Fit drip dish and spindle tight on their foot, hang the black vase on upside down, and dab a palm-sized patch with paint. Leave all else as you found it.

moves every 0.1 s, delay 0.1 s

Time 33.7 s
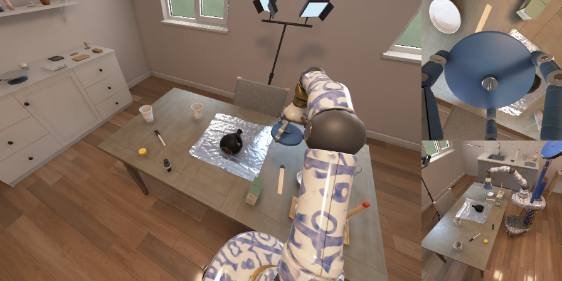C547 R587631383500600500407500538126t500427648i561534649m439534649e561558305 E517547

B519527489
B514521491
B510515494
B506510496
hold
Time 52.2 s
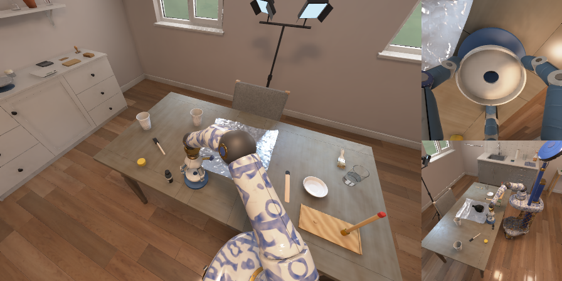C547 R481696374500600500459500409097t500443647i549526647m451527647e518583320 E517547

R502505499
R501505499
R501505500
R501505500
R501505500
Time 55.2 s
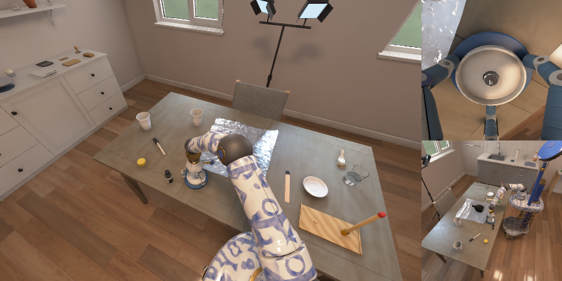C547 R481704373500600500459500409109t500437647i554529647m445530647e517589322 E517547

Ri501502500m499502500
Rm500501500
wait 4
R500499500
R501496500
R502491500
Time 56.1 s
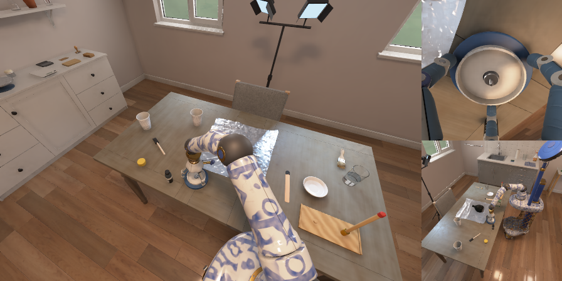C547 R482704373500600500459500409114t500435647i556532647m444532647e517588322 E517547

R506484500
R515476499500502500500
R526469499500504500500t500505500i496498500m504498500
R539466498500505500500t500510500i491495500m509495500
R548466497499507500500t500512500i490494500m510494500
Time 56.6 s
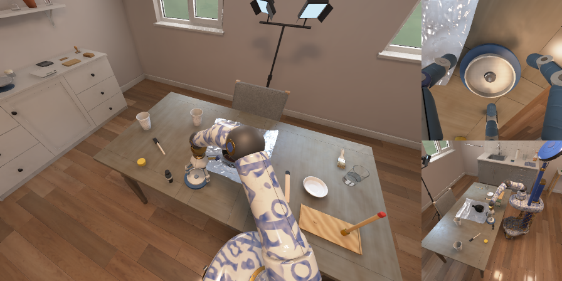C547 R490692373500600501455500411110t500437647i555531647m445531647e522579320 E517547

R552467495499508499500i490494500m510494500
R554469494499509499500t500505500i490494500m510494500
R556469492499510500500t500503500i490494500m510494500
R557470490499511500500t500505500i490494500m511494500
R556471489500511499500t500507500i489494500m511494500
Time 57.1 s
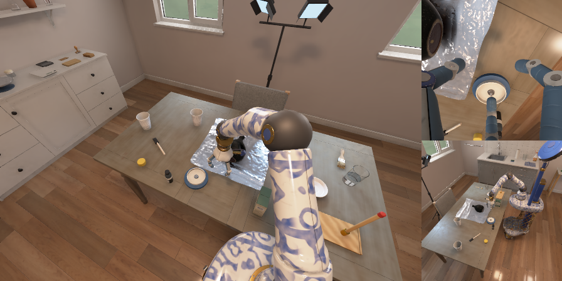C547 R519675369499600500441500419079t500449647i540522647m460522647e539562312 E517547

R555473488500512499500t500510500i489494500m511494500e520477476
R556473486499512500500t500512500i489494500m511494500e519479476
R557475485499513500500t500512500i495497500m505497500
R557476484499513499500t500513500i495497500m505497500
R557477482499514499500t500503499i496498499m504498499
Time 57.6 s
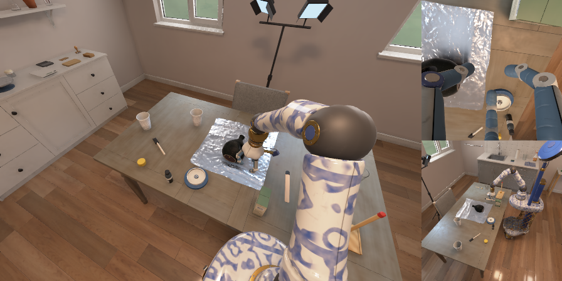C547 R549661362500600501424500435048t500464647i526515647m474515647e552549298 E517547

R556479480499514500500t500508497i486492495m513492495
R556481479499514500500t500504500i499500500m501500500
R556482477499514500500t500507499i495497498m505497498
R557483475500514499500t500498501i505503502m495503502
R556485473500515499500t500500501
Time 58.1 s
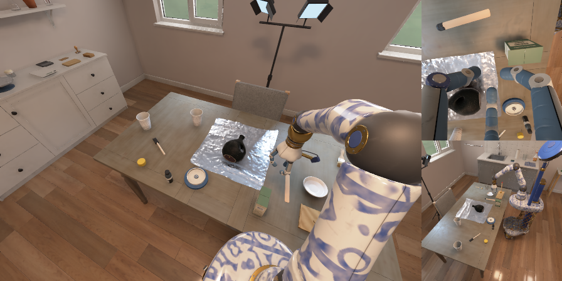C547 R580650350499600500410500457031t500474646i519511645m480511645e560542286 E517547

R555487472499515500500t500499501
R555489471499514500500
R554491469499514499500
R553492468500513499500
R553494466500513500500
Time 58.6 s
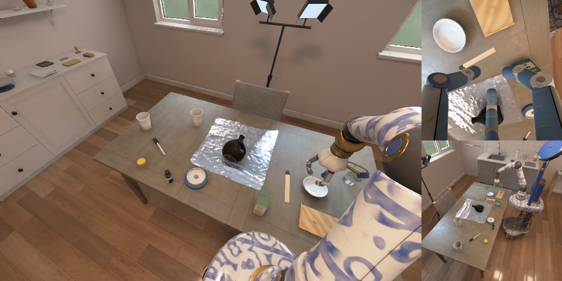C547 R612643332500600500401500485038t500472647i523513646m477513646e568540276 E517547

R552496464500512500500
R551497463499512499500
R550500462499511499500
R547502462500510499500
R541503465500508500500
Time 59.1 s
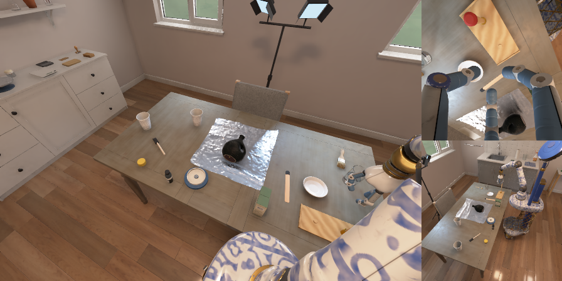C547 R637642313500600500400500505038t500472647i523513646m477513646e576542273 E517547

R532503470500507500500e514507499
R522503480500504499500
R512502489500502499500
R505501495
hold
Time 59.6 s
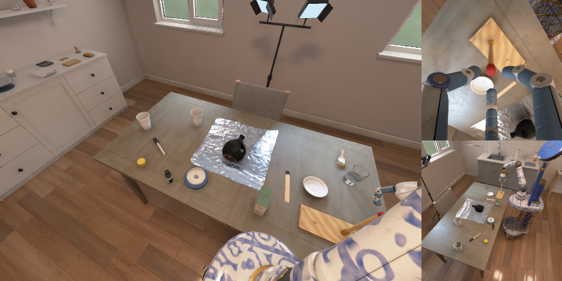C547 R650643301500600500401500514038t500472647i523513646m477513646e583545272 E517547

hold
hold
R500504500
R500511499
R500521499
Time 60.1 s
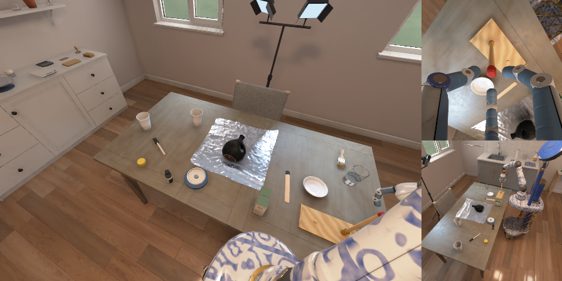C547 R650646301500600500401500514038t500472647i523513646m477513646e584545272 E517547

R501530499t500503500i498499500m502499500
R501537499t500505500i496498500m504498500
R500539500t500505500
R500534500t500501500i499500500m501500500
R500526500t500505498i494496498m506497498
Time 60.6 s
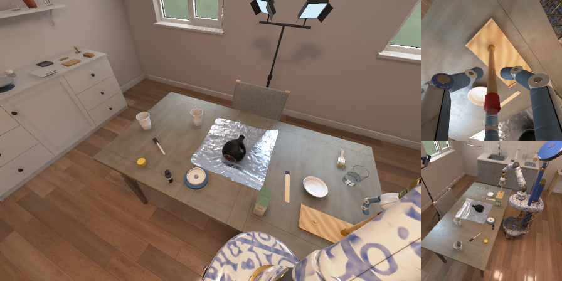C547 R650664301500600500401500514030t500477647i520511646m480512646e591551276 E517547

R500516500t500501500i499499500m501499500
R500508500t500504499i496498499m503498499
Rt500507498i492496497m507495497
Rt500499501i501501501m499500501
Rt500497501
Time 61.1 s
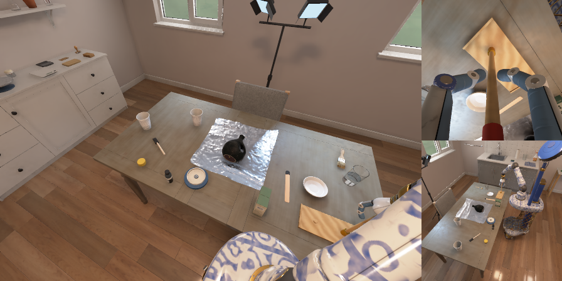C547 R650669301500600500401500514016t500483645i513508644m486508644e593553277 E517547

Rt500501501i500500502m500500502
Rt500504500
Rm504498500
Rt500504500i496497500m504498500
Rt500504500i496497500m504498500
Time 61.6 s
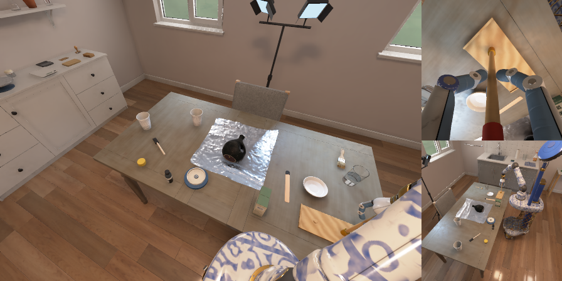C547 R650669301500600500401500514016t500484646i514508646m486508646e593553277 E517547

Rt500504500m504498500
Rt500502500i499500500m504498500
Rt500503498i494497497m505497497
Rt500510494i485491491m514492491
Rt500513493i482490489m516490489
Rm516491490
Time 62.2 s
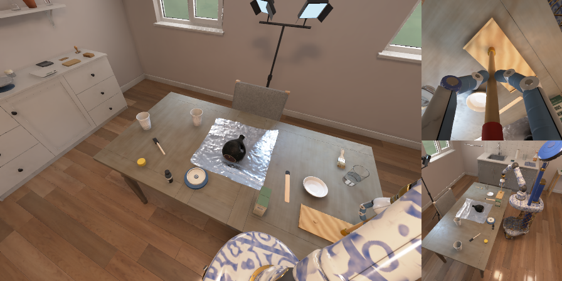C547 R650669301500600500401500514009t500487646i511506646m489506646e593553277 E517547

Ri484491490
hold
hold
R500497500
R499493500
R498488501
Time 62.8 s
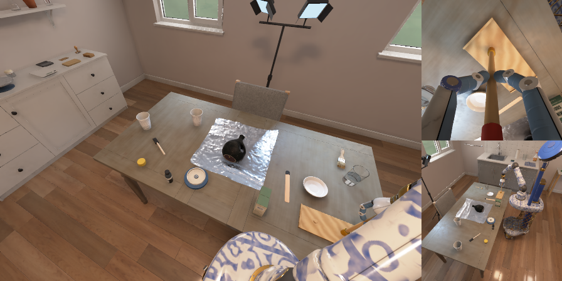C547 R650668301500600500401500514008t500488646i510506646m489506646e592552276 E517547

R495484505500499500500
R486484513500496500500t500513493i483490489m516491489
R476487522500492500500t500515492i481489487m519489487
R464491532500488500500t500516491i479488485m521488485
R456495538499485500500t500517490i478487484
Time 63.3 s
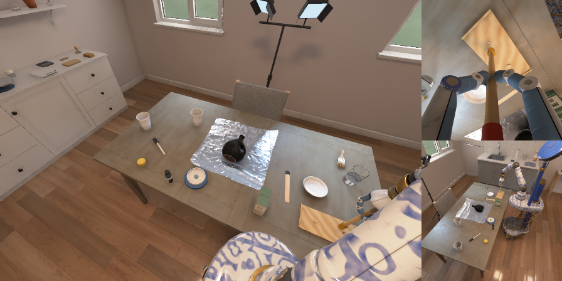C547 R644662306500600500400500508008t500488646i510506646m489506646e587549276 E517547

R451497540500483500500m521488485
R448498539500481500500
R447499537500480501500
R446499536500479501500e480496511
R445498534500477501500e479497511
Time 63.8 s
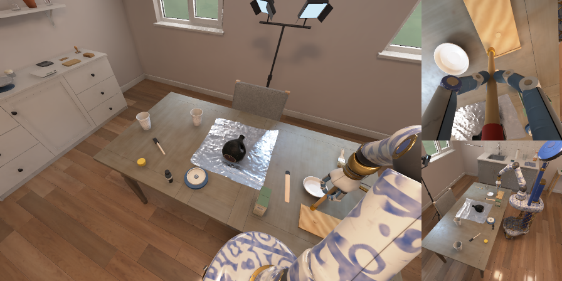C547 R618660327501600500403501475008t500488645i510506646m489506646e576545281 E517547

R444498533500477500500
R444498532501476500500
R444498530501476501500
R442498528500475501500
R441498527500475501500
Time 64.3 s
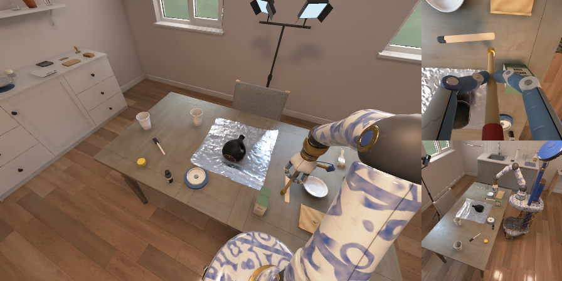C547 R585659347501600500426500433008t500488645i510506646m490506646e564545288 E517547

R440499525500475501500
R440498523500475500500
R439498522501475500500
R439498520501476501500
R438498519500476501500e480509516
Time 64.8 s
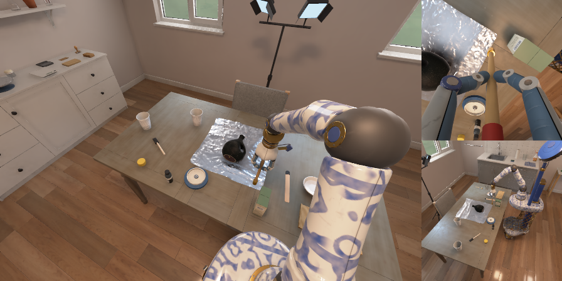C547 R552659360501600500465500406008t500488645i510506646m490506646e556548296 E517547

R437499517500476501500
R436499515501477501500
R437498513501479500500
R437498512500480500500
R436498510500480501500
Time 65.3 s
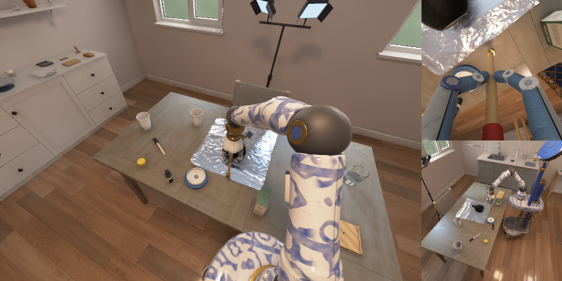C547 R518658369501600500507500400008t500488645i510506646m489506646e543555306 E517547

R437499508501482501500
R438499506501484501500
R447501504500487501500
R459502502500490501500
R474503500501494501500
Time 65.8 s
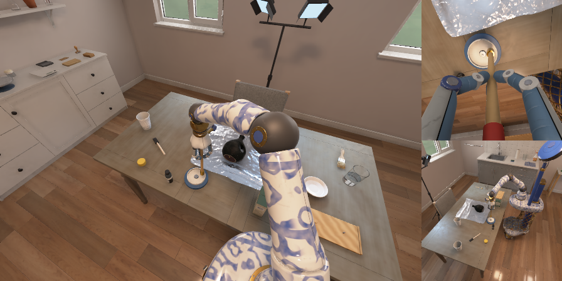C547 R489658373500600500535499406008t500488645i510506646m490506646e532563312 E517547

R487503500501497500500
R496502500
hold
hold
hold
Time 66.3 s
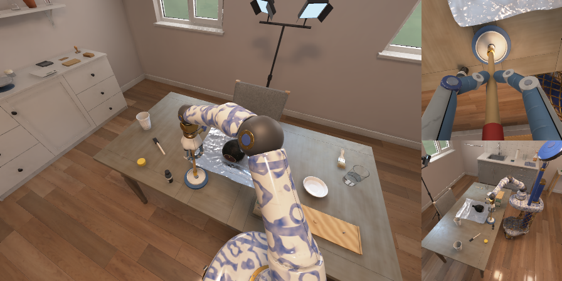C547 R481660373500600500540500409008t500488645i510506646m490506646e528566314 E517547

R501500501
R502501501
R502503501
R502504500
R501505500
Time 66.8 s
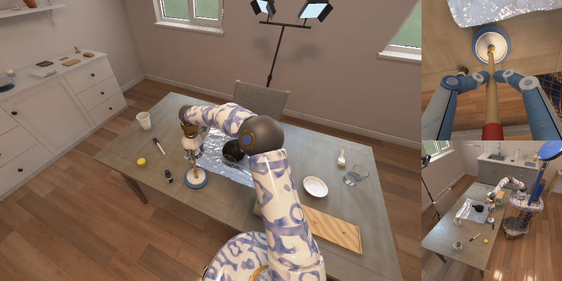C547 R481660373500600500540500409008t500488645i510506646m490506646e528567314 E517547

R501505500
R500505500
R500505500m521487485
R500505500e497501500
R500505500e497501500
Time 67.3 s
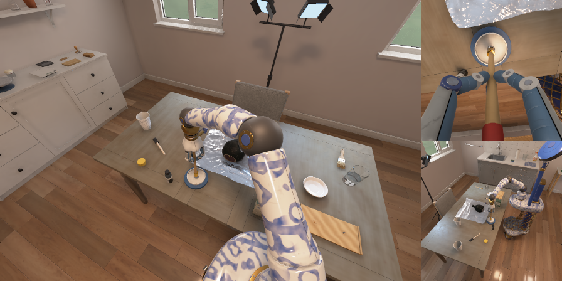C547 R482664374500600500540500408008t500488645i510506646m489506646e527568315 E517547

R500505500e498501501
R501499500e501500500
Re501500500
R501499500
hold
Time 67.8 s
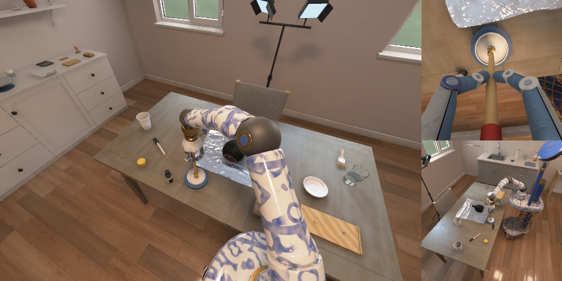C547 R481664373500600500540500409008t500488645i510505646m489505646e527568315 E517547

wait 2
R502499500500524500500t500516492i480488486m520488486
R502499500500547500500t500514492i482489487m519489487
R502499500500557500500t500514493i483490488m517489488
R502500500500559500500t500513493i484490489m517490489
R502500500500558499500t500512494i484491490m516490490
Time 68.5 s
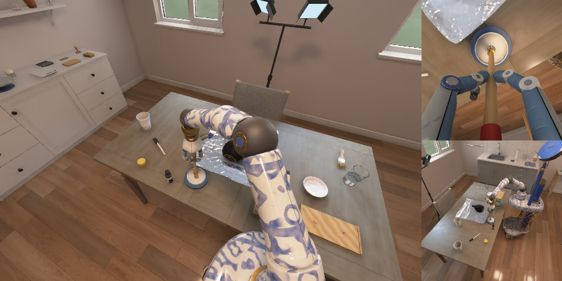C547 R482664373500600500487500401008t500488646i510505646m489506646e524567313 E517547

R502500499499558499500i485491490
R502500499499559500500
R502500499500558500500i486491491m516491490e484498492
R502500499500559499500
R501500499499558499500
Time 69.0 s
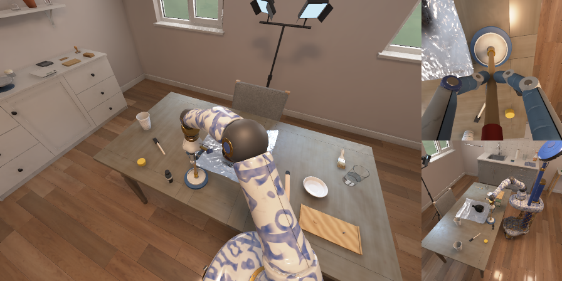C547 R481664373499600500406500465008t500488646i510506646m489506646e517565309 E517547

R502500499499558499500
R501500499499558499500
R501501499500558499500t500510495i485490490m514489490
R501501499500559500500
R501501499500559500500
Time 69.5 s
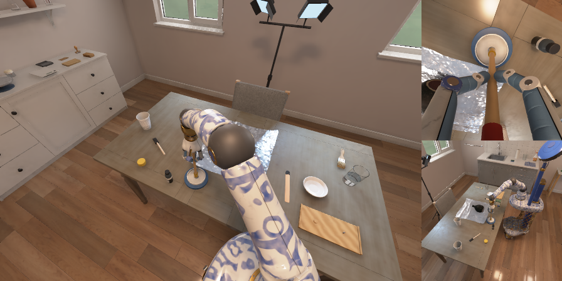C547 R481664374500600500424500565008t500488645i511506646m489507646e510566306 E517547

R501501499499559499500
R501501499499558499500i484491490m513490491e484505493
R501501499500559499500i484492490
R501501499500559499500
R501501499500558500500
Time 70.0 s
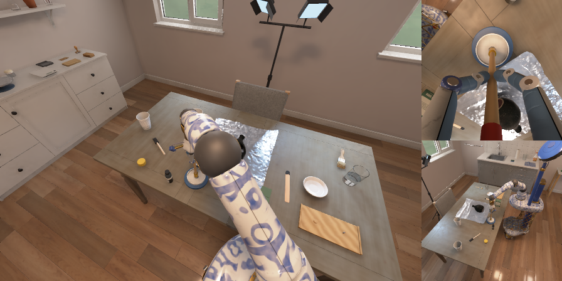C547 R482664374500600500532500595008t500488646i511505646m490506645e502568302 E517547

R501501499500558500500
R501501499499558499500
R501501499499559499500
R501502499500559499500e485509494
R501502499500558499500
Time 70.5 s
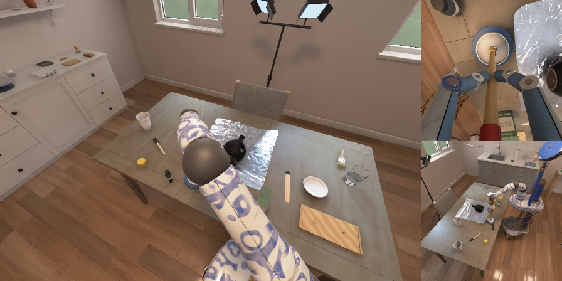C547 R481664374500600500596500528008t500488646i511505646m490506645e497570300 E517547

R501502499499558499500
R501502499499559499500i483494491m512490492
R502502499500554499500
R502502499500534499500
hold
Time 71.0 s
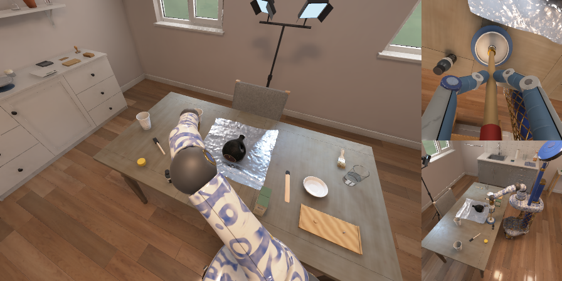C547 R482664374500600500572500430008t500487646i511505646m489505645e491574297 E517547

R501502499499503500500
hold
hold
R500499500500500500500
hold
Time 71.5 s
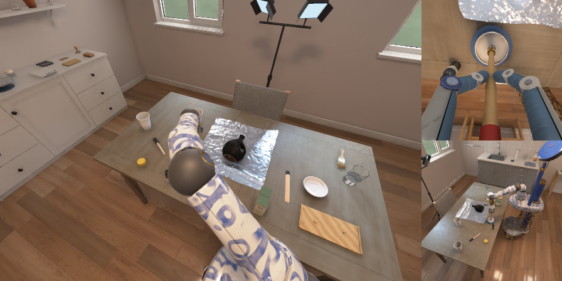C547 R482664374500600500563500422008t500487646i510505646m489505646e491574297 E517547

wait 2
R501500500t500510495i488494493m512493493
Rt500504498i495497497m505497497
Rt500499500i501500500m499500500
Rt500499500i501501500m499500500
Rt500498500i501501500m499501500
Rt500498500i502501500m499501500
Rt500496500i504503500m496502500
Rt500495500i505503500m496503500
hold
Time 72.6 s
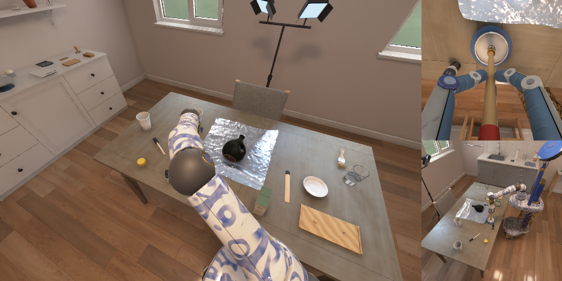C547 R482664374500600500563500422017t500482646i514507646m485507646e491574297 E517547

Rt500498500i503502500m498502500
Rt500501501i501501501m500501501
R499499499500499500500t500503499i497498499m504499499
R499497498500497500500t500501500i500500501m501500500
R500497498500479500500
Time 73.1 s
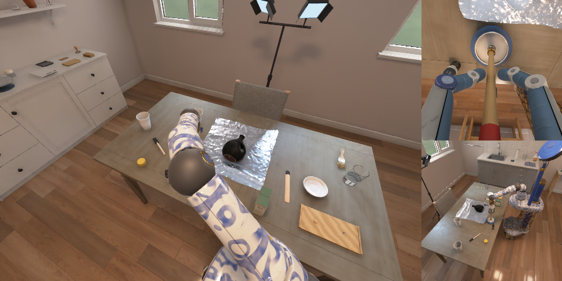C547 R481663373500600500564500423020t500482646i515509646m485509646e491574297 E517547

R500498499500457500500
R501499500500445500500
R500500500500442501500
R500500500500441501500
R500499500500442501500
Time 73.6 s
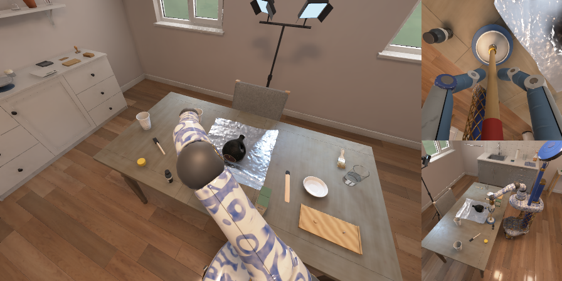C547 R481663373500600500600500498022t500481646i517509647m484509646e495571299 E517547

R500499500500442501500e510494504
R501499500500442501500
R500499500500441501500
R500500500500442501500
R501500500500442501500
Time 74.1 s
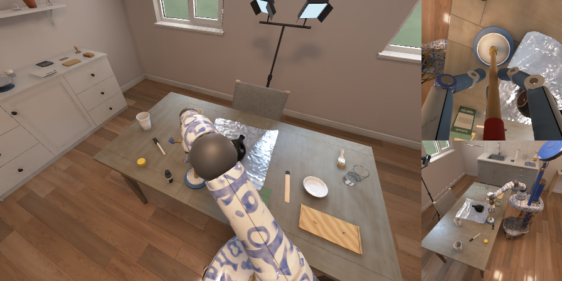C547 R481663373500600500548500588022t500481646i517509647m484509646e502568301 E517547

R500499500500442501500
R500499500500442501500
R500500500500442500500
R501500500500442500500e510499505
R501499500500442501500
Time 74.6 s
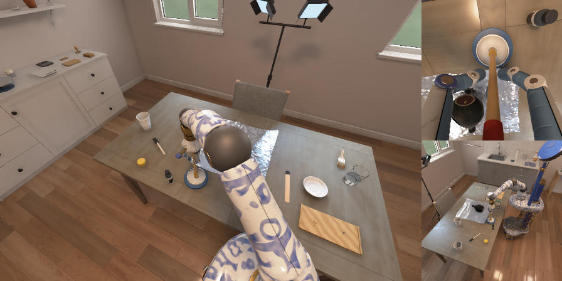C547 R481663373500600500445500583022t500481646i517509647m484509646e509566305 E517547

R500499500500442501500
R500499501500442501500
R500500500500442501500
R500500500500442500500
R500499500501442500500
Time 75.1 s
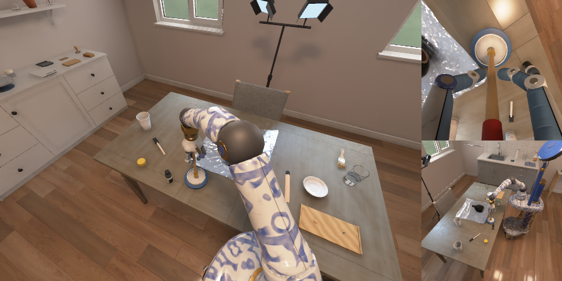C547 R481663373500600500400500490022t500481646i517509647m484509646e516565308 E517547

R500499500500441501500
R500499500500441501500e510502505
R501500500500442500500
R500500499500442500500
R500500500500443501500t500501500i498499500m501500500
